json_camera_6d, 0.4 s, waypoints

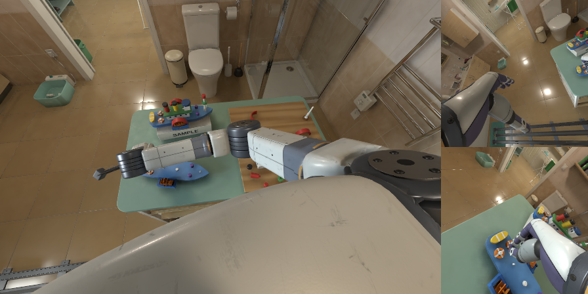R -295 64 678, 0 50 86, -40 -79 46, 0, tips 13 39 124, 18 50 125, 6 44 72, -10 40 64, -21 39 57. L -578 87 152, 0 50 87, 39 80 -46, 96, tips 15 12 123, 21 -106 124, 4 -106 125, -13 -107 122, -28 -104 102. Base. Head -23 60. Camera 707, 0 -50 -87
{"right": {"position": [-0.295, 0.064, 0.678], "rotation": [-0.918, 0.345, -0.196, -0.397, -0.792, 0.464], "gripper": 0.000, "thumb": [0.013, 0.039, 0.124], "index": [0.018, 0.050, 0.125], "middle": [0.006, 0.044, 0.072], "ring": [-0.010, 0.040, 0.064], "little": [-0.021, 0.039, 0.057]}, "left": {"position": [-0.578, 0.087, 0.152], "rotation": [0.921, -0.338, 0.196, 0.390, 0.798, -0.459], "gripper": 0.096, "thumb": [0.015, 0.012, 0.123], "index": [0.021, -0.106, 0.124], "middle": [0.004, -0.106, 0.125], "ring": [-0.013, -0.107, 0.122], "little": [-0.028, -0.104, 0.102]}, "base": [0.000, 0.000, 0.000], "head": [-0.401, 1.048]}

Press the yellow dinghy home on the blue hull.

{"right": {"position": [-0.327, 0.065, 0.694], "rotation": [-0.918, 0.343, -0.200, -0.397, -0.795, 0.459], "gripper": 0.000, "thumb": [0.014, 0.042, 0.123], "index": [0.018, 0.052, 0.125], "middle": [0.006, 0.044, 0.072], "ring": [-0.010, 0.040, 0.064], "little": [-0.021, 0.039, 0.057]}, "left": {"position": [-0.578, 0.087, 0.152], "rotation": [0.921, -0.338, 0.195, 0.390, 0.798, -0.459], "gripper": 0.096, "thumb": [0.015, 0.012, 0.123], "index": [0.021, -0.106, 0.124], "middle": [0.004, -0.106, 0.125], "ring": [-0.013, -0.107, 0.122], "little": [-0.028, -0.104, 0.102]}, "base": [0.000, 0.000, 0.000], "head": [-0.399, 1.048]}
